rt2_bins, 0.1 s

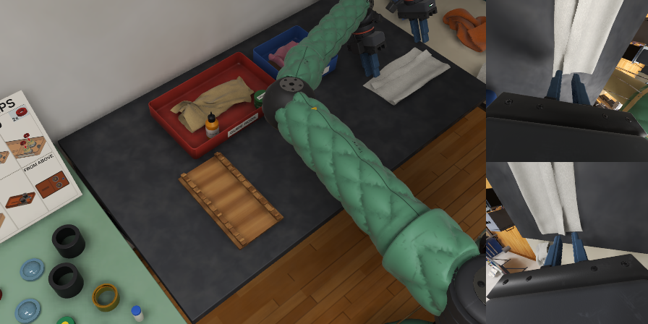R 730 -531 47, -51 0 -86, 86 0 -51, 20. L 721 -296 47, -51 0 -86, -86 0 51, 20. Base. Camera 106 683 1091, 46 -37 -81, -62 -78 0

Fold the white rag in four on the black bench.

0 129 128 132 128 122 128 209 128 128 132 128 121 128 209 128 128 128
